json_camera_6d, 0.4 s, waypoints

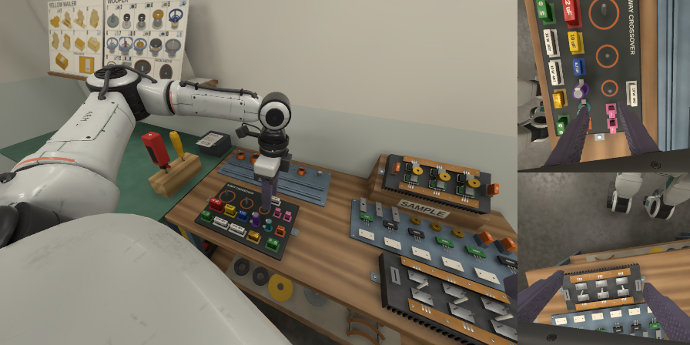R 364 166 171, 0 77 64, -75 -42 50, 128. L 33 77 511, 0 77 64, 36 -59 72, 48. Base. Head 41 40. Camera 472, 0 -77 -64
{"right": {"position": [0.364, 0.166, 0.171], "rotation": [-0.659, 0.483, -0.576, -0.752, -0.424, 0.504], "gripper": 0.128}, "left": {"position": [0.033, 0.077, 0.511], "rotation": [-0.934, -0.228, 0.275, 0.357, -0.593, 0.722], "gripper": 0.048}, "base": [0.000, 0.000, 0.000], "head": [0.717, 0.697]}

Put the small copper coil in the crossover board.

{"right": {"position": [0.364, 0.166, 0.171], "rotation": [-0.659, 0.483, -0.576, -0.752, -0.424, 0.504], "gripper": 0.128}, "left": {"position": [0.026, -0.028, 0.637], "rotation": [-0.963, -0.174, 0.206, 0.270, -0.620, 0.737], "gripper": 0.048}, "base": [0.000, 0.000, 0.000], "head": [0.717, 0.697]}
